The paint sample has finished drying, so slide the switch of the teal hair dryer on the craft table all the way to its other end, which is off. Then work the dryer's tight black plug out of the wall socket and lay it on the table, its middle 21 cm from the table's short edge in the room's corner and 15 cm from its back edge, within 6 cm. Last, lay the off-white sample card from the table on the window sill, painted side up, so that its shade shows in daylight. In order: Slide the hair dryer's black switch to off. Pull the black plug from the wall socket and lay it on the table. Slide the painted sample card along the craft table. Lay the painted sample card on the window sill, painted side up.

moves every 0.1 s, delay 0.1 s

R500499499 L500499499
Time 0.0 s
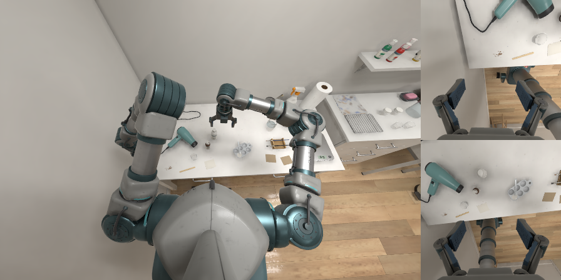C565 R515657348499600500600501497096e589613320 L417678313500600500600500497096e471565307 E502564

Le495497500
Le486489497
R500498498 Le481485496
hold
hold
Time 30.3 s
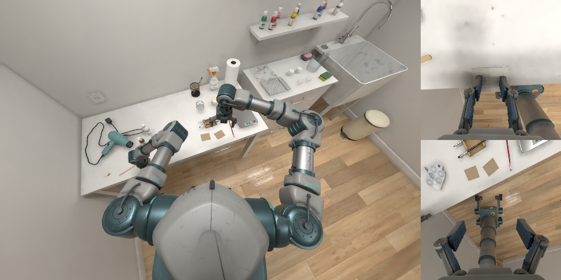C565 R515657348499600500600501497096e589614320 L396740312500600500596500527035e460639324 E502564

hold
L501501499500500500500
hold
hold
L501498499
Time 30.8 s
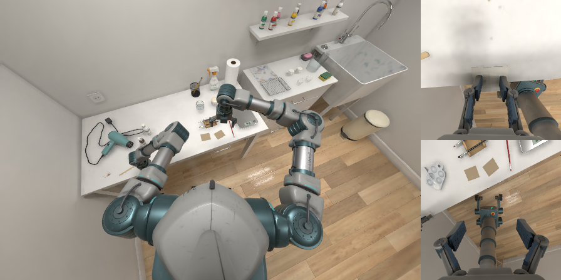C565 R515657348499600500600501497096e589614320 L396740311500600500597500525035e461640324 E502564

L501496498500500500540
L501495496501498500540
L502495492503496501540
L503498489504495501540
L504500487504494501500
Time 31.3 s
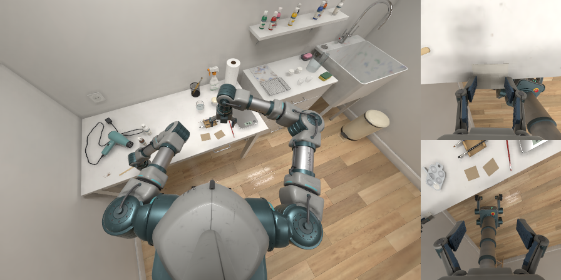C565 R515657348499600500600501497096e589614320 L397739309499600503596500529075e462640323 E502564

L503500489504495501500
L503501491503496501500
L502505494
L501508498
L500507500
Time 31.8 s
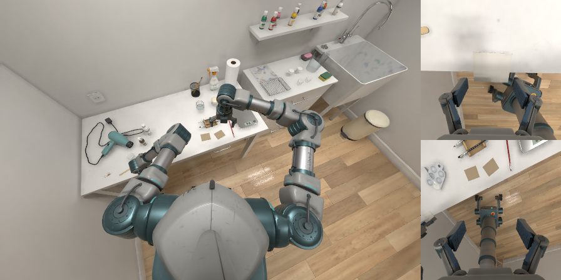C565 R515657348499600500600501497096e589614320 L399742304497600507593500536087e463643322 E502564

L500505499e496502500
hold
hold
L501499499
L501499500501500500477
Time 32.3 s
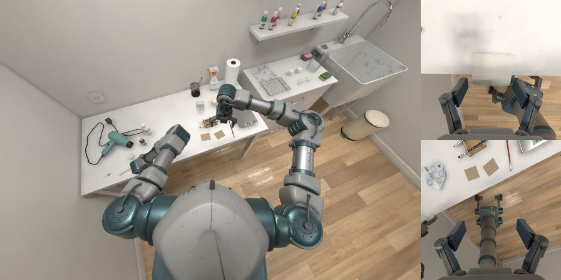C565 R515657348499600500600501497096e589614320 L399744305497600507593500536087e462643322 E502564

hold
hold
hold
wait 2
L500498499500500500492
hold
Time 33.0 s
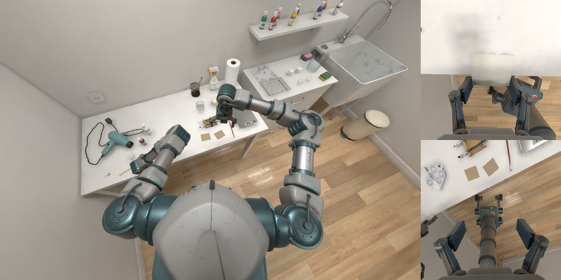C565 R515657348499600500600501497096e589614320 L399744305497600508593500536071e462643322 E502564

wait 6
L500499499
L499499499
hold
L500499499
hold
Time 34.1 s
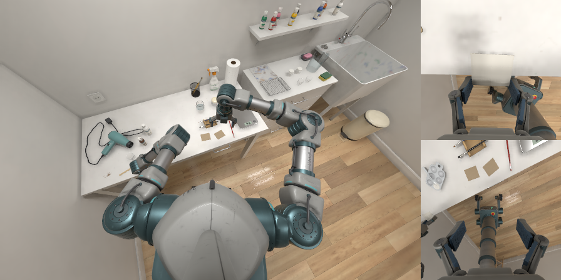C565 R515657348499600500600501497096e589614320 L398744305497600508593500536071e461643322 E502564

L501497499
L501486499
L500472499
L501460501e505472507
L501452503499501500500e506464507
L501449507499502499500e508461506
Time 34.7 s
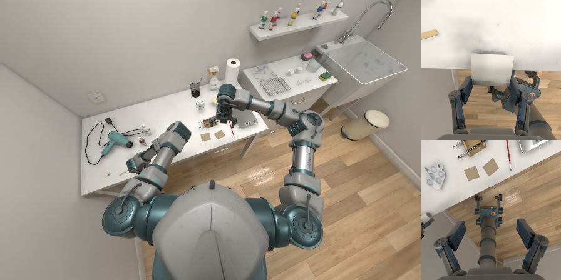C565 R515657348499600500600501497096e589614320 L398731305497600508593500536071e465632325 E502564

L500448511499503499500e509460504
L501450515499505500500e506454502
Re500500500 L501451519499506500500e502445501
L501452523498506499500e499440498
L500454527498507499500e501450494
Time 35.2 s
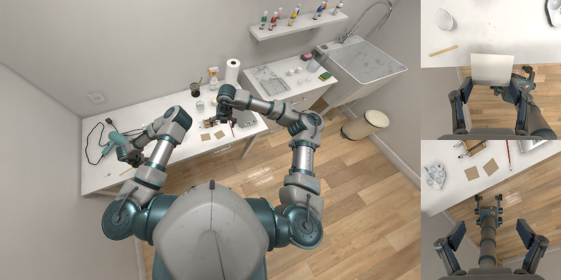C565 R515658348499600500600501497096e589614320 L399704314498600507596500528071e467606325 E502564

L500456529498508500500e503456490
L500457530498509500500e502461489
L500457531498509500500e504471490
L501457530498508499500e506478491
L501460528498508499500e499476491
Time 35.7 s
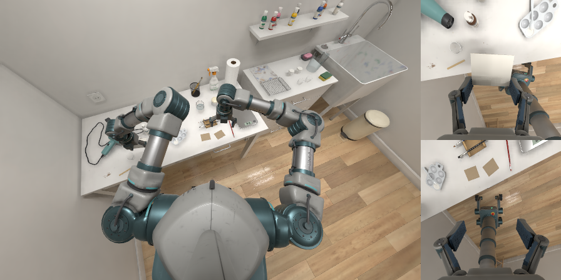C565 R515657348499600500600501497096e589614320 L398680331499600503599501512071e469585319 E502564

L500464526499507500500e496479492
L500468523499506500500e498488495
L501472519499506500500
L501478515500505499500
L500483511500503499500
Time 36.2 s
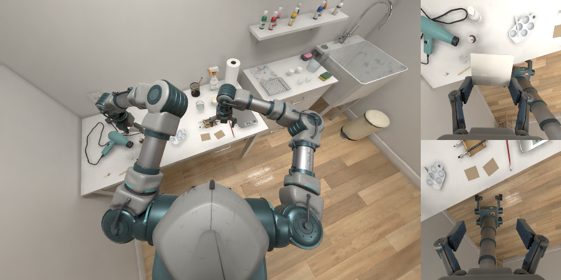C565 R515657348499600500600501497096e589614320 L399662344499600500600501499071e468577316 E502564

L500490506
hold
hold
hold
E493496
E473485
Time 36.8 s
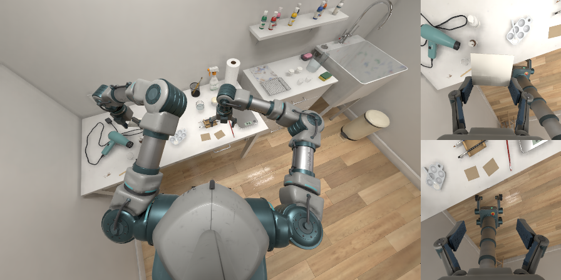C565 R515657348499600500600501497096e589614320 L398659346500600500600500498071e468577316 E502564

E442468
E409450
E381435
E361424
E353420
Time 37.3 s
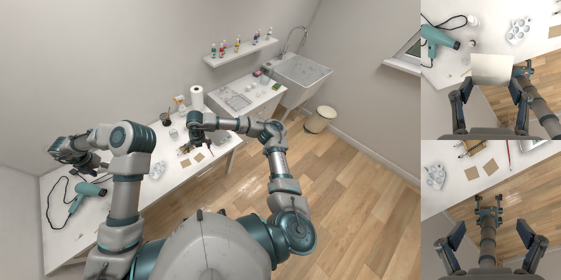C552 R467661341500600499593501537096e546618345 L362663293500600500592500538071e438581293 E478551

E357422
E372430
E398444
E431462
hold
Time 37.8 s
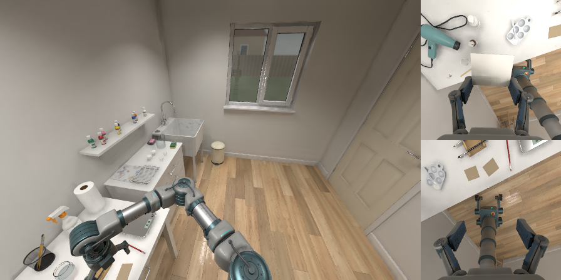C530 R404669291500600499547501588096e462626345 L354671186500600500546500589071e412589235 E438528

hold
hold
hold
hold
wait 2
B500499499
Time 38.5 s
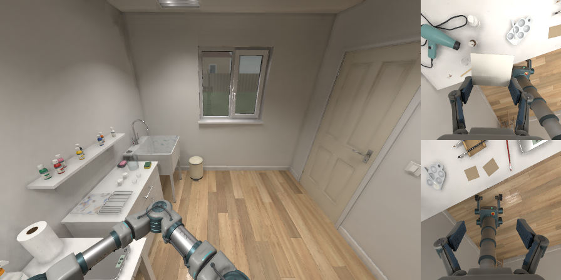C527 R399670282500600499539501592096e452627341 L358672173500600500538500592071e412590227 E433526

B501495496
B501490493
B502485489
B503479485
B503473481
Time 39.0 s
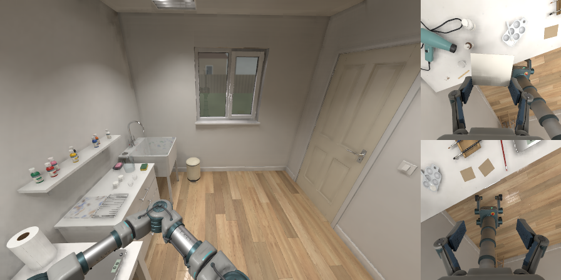C526 R399670284500600500539500592096e453627345 L359673175500600501538499592071e413590231 E433526

B503469477
B504465474
B505461471
B505456467
B505452464
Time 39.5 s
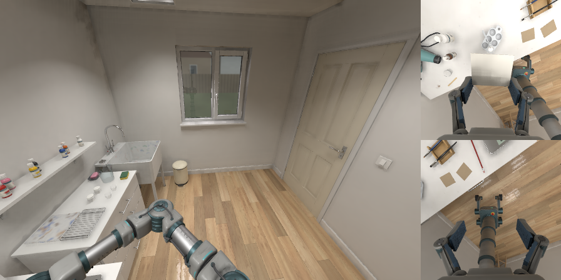C527 R399670284500600499539501592096e453627344 L359673175500600500538500592071e413590230 E433526

B506448461
B506444459
B506441456
B506438454
B506435452
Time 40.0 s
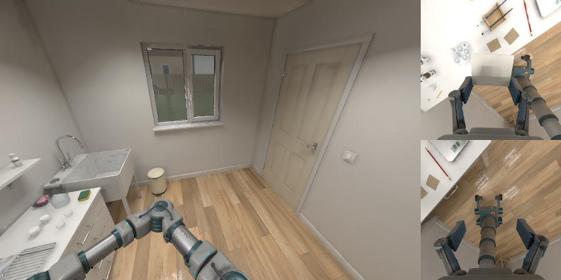C527 R399670284500600499539501592096e454627344 L359673175500600500538500592071e414590230 E433526

B506433450
B506431449
B506430448
B507429447
B507428446
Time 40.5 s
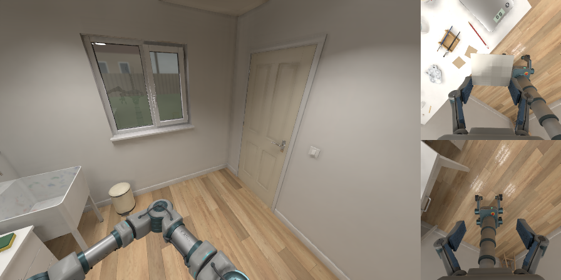C527 R399670283500600499539501592096e453627342 L359672174500600500538500592071e413590228 E433526

B506426446
B506427446
B507427446
B507428446
B506429447
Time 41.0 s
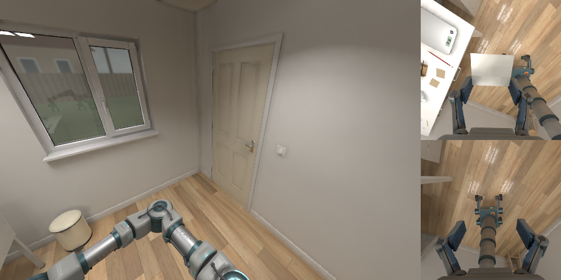C527 R399670283500600499539501592096e453627342 L359672174500600500538500592071e413590228 E433526

B506431449
B506433450
B506436452
B506438454
B506440456
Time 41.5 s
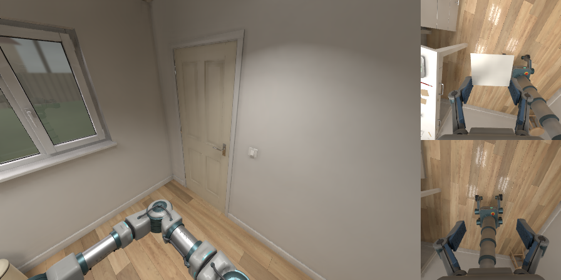C527 R399670282500600499539501592096e452627340 L358672173500600500538500592071e412590227 E433526

B506444458
B505447461
B505451464
B505455466
B505460469
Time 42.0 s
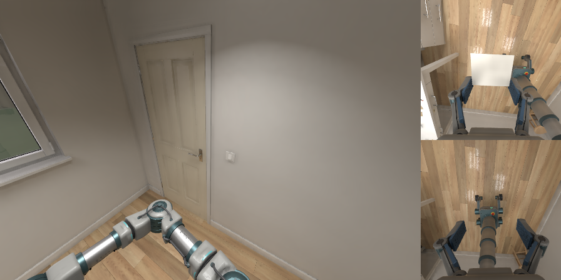C527 R399670282500600499539501592096e451627340 L358672173500600500538500592071e411590226 E433526

B504464473
B503469477
B503474481
B503479484
B502484488
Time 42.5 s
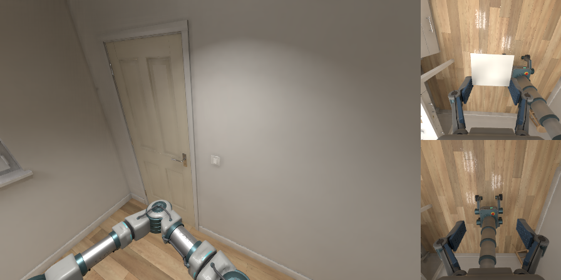C527 R398670281500600499539501592096e451627339 L358672172500600500538500592071e411590225 E433526

B501489492
B501494496
hold
hold
hold
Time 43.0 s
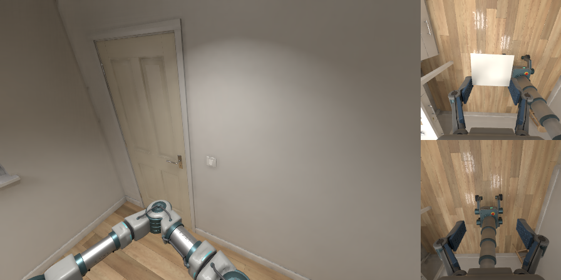C527 R398670281500600499539501592096e451627340 L358672172500600500538500592071e411590226 E433526

hold
hold
hold
E507501
E528503
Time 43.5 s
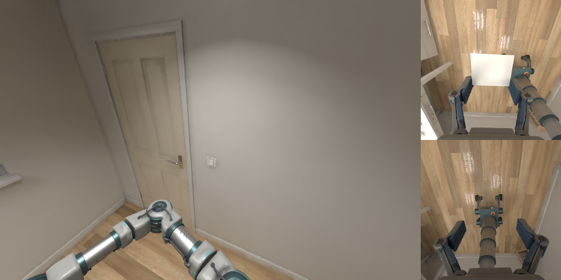C527 R399670283500600499540501592096e452627341 L358672174500600500539500592071e412590228 E433526

E558505
E591508
E618510
E637512
E644512
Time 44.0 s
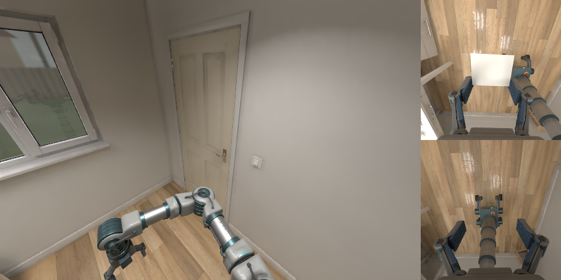C529 R437669324500600499578501562096e512626350 L350671248500600500578500563071e422589269 E462528

E639512
E623510
E596508
E561505
hold
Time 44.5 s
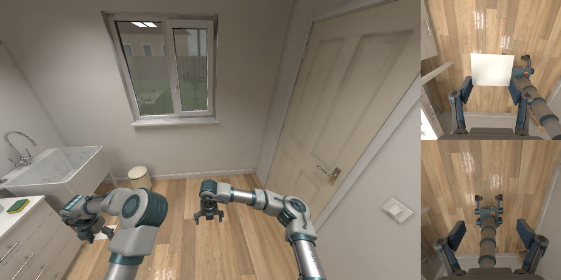C533 R505668343499600500600501505096e581625320 L390670332500600500600500505071e462588307 E498531

hold
hold
hold
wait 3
B501500500
B504500500
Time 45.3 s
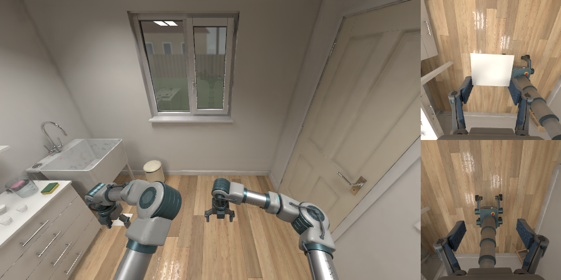C533 R510668342499600500600501500096e585625317 L394670336500600500600500501071e465588309 E500531

B509500500
B513500500
B517500500
B521500499
B525500499
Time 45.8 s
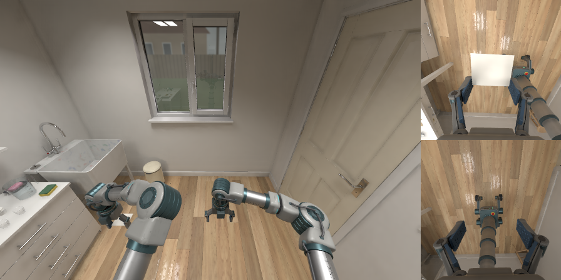C533 R510668343499600500600501500096e585625319 L394670337500600500600500501071e465588310 E500531

B529499500
B533499500
B536500500
B539500499
B543499499
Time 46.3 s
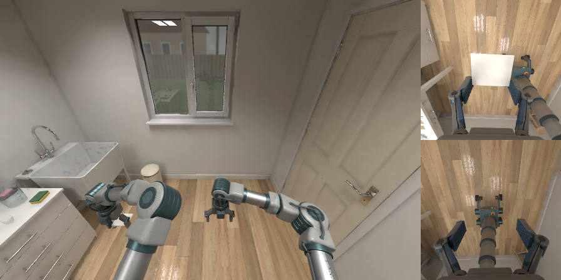C533 R510668343499600500600501500096e585625319 L394670337500600500600500501071e465588311 E500531

B547499500
B550499500
B553499499
B555499499
B558500499
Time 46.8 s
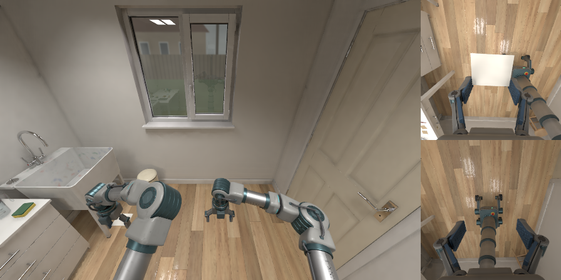C533 R510668343499600500600501500096e585625320 L394670337500600500600500501071e465588312 E500531

B561500499
B563499499
B565499500
B567499500
B569499499
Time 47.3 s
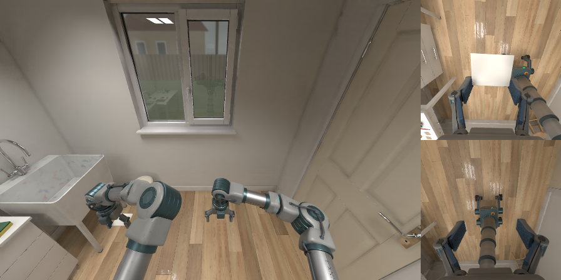C533 R510668343499600500600501500096e585625321 L394670337500600500600500501071e465588313 E500531

B570499499
B571499499
B573499499
B574499499
B574499499
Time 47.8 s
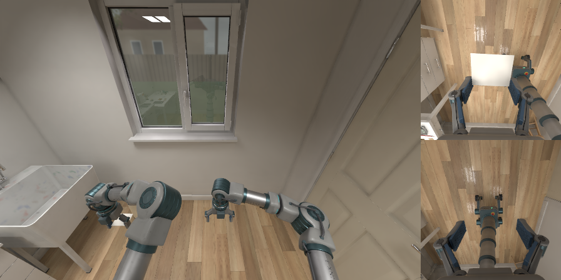C533 R510668343499600500600501500096e585625321 L394670337500600500600500501071e465588313 E500531

B574499499
B574499499
B575499499
B574499499
B573499499
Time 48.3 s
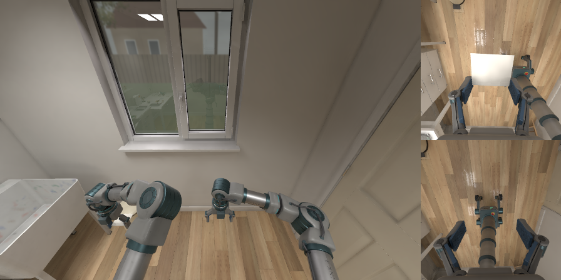C533 R510668342499600500600501500096e585625321 L394670336500600500600500501071e465588313 E500531

B573499499
B572499499
B571499499
B569499500
B567499500
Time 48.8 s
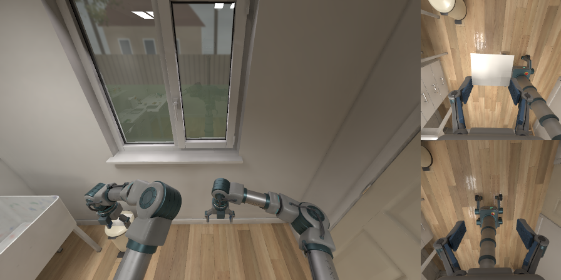C533 R510668342499600500600501500096e585625320 L394670336500600500600500501071e465588312 E500531

B566499499
B564499499
B561499499
B559499499
B556499499
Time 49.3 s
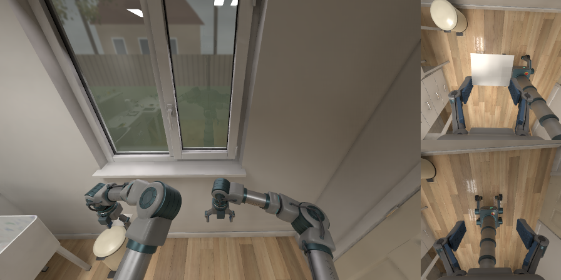C533 R510668342499600500600501500096e585625320 L394670336500600500600500501071e465588311 E500531

B553499500
B550500500
B547500499
B544499499
B541499500
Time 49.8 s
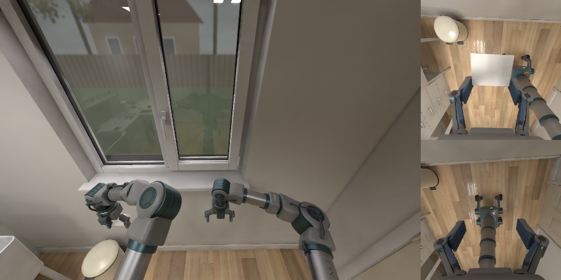C533 R510668342499600500600501500096e585625319 L394670336500600500600500501071e465588310 E500531

B537500500
B533500499
B530499499
B526499500
B522500500
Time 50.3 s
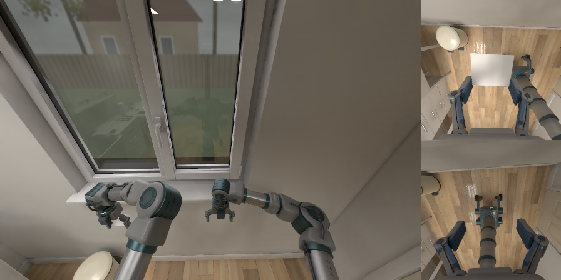C533 R510668342499600500600501500096e586625318 L394670336500600500600500501071e465588309 E500531

B518500500
B514500500
B510500500
B506500500
hold
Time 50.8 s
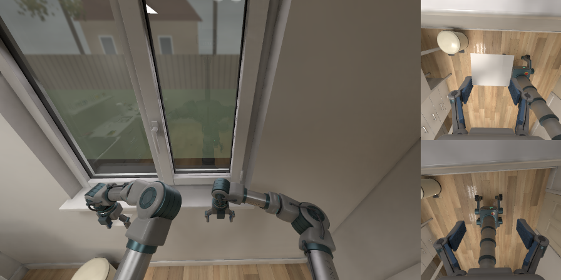C533 R510668342499600500600501500096e585625316 L394670336500600500600500501071e465588308 E500531

hold
L500498510
L499498525499500500500
L498498538498500500500
L497499544
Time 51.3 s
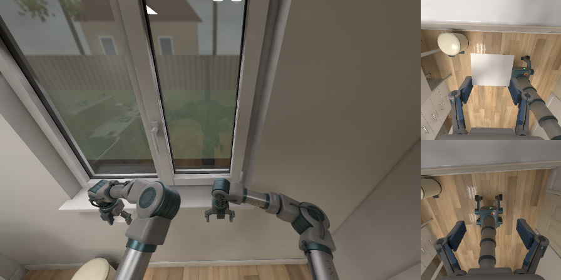C533 R510668343499600500600501500096e585625317 L394670344500600498600500501071e462592312 E500531

L497501544500500500500e479516511
L498502541500500500500e477517511
L499504535e478518510
L499507529e480517508
L499507523
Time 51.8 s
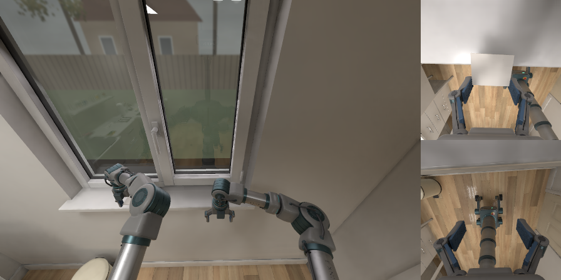C533 R510668342499600500600501500096e585625317 L393672366500600496600500502071e451601316 E500531

L500505517
L500502508
hold
hold
L502498499
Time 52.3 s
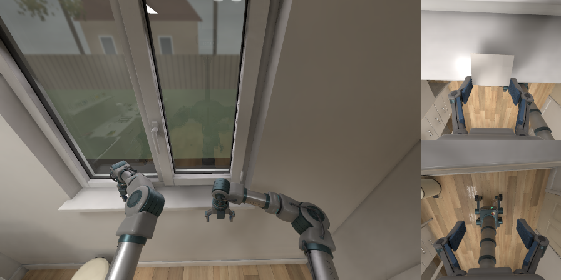C533 R510668342499600500600501500096e586625317 L392674373500600497600500502071e448604317 E500531

hold
hold
L501500498500499501500
L501503499
L501504499
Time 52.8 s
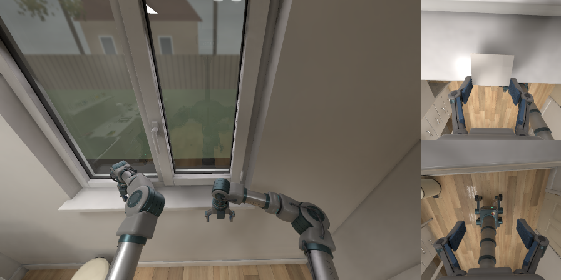C533 R510668342499600500600501500096e586625317 L392675373500600497600500502071e448605318 E500531

L501504499
L501504499
L501504500499500500500
L501503499
L501503499
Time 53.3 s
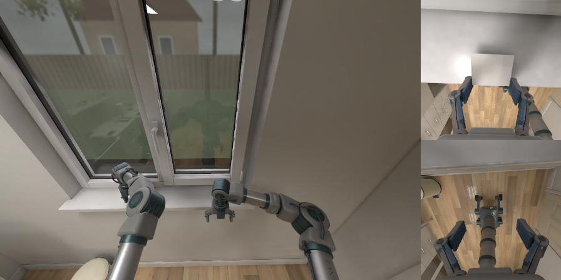C533 R510668342499600500600501500096e585625317 L392678373500600496600500502071e447607318 E500531

L501503499
L501503499
L501503499
L501504498
L501504498
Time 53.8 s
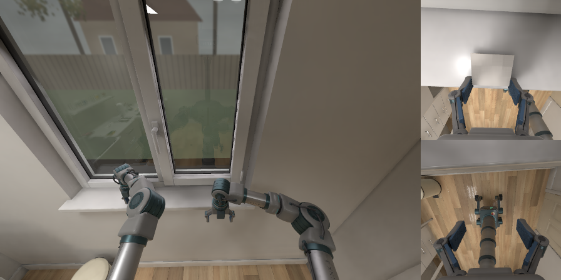C533 R510668342499600500600501500096e585625317 L392681374500600496600500502071e447608319 E500531

L501503498
L501502499
L501503499
L501498498
L501498499
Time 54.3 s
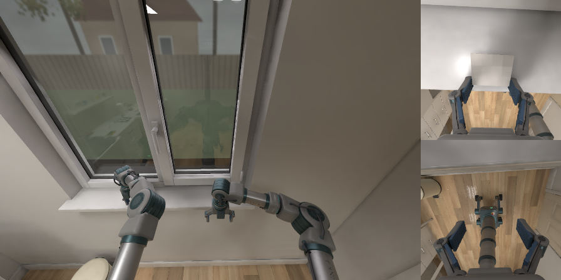C533 R510668342499600500600501500096e585625317 L392683374500600496600500502071e447609319 E500531

hold
hold
hold
hold
L501498498500500500510
hold
